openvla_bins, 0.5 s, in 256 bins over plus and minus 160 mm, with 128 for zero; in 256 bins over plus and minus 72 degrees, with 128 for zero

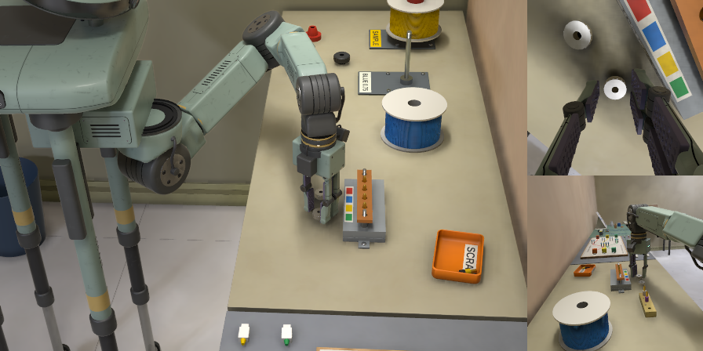R 106 58 1594, 4 81 58, 78 34 -53, 34. Base. Camera 1719, -4 -82 -58

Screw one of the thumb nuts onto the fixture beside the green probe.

128 128 128 128 128 128 35 128 128 128
